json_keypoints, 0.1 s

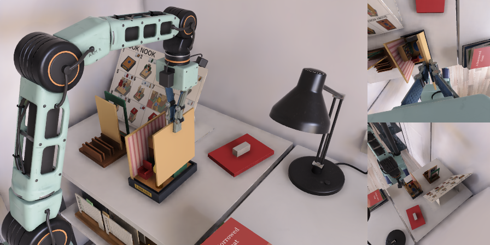R 456 98 233, -11 -3 -99, 24 -97 0, 5. Base. Camera -19 -599 817, 48 67 -57, 80 -60 -3
{"arm": {"points": [469.7, 101.7, 352.4, 453.0, 110.1, 233.3, 459.1, 85.8, 233.3]}, "base": [0.0, 0.0, 0.000]}

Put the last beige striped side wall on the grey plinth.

{"arm": {"points": [469.6, 102.3, 331.5, 453.8, 108.7, 212.3, 458.7, 89.3, 212.3]}, "base": [0.0, 0.1, 0.000]}
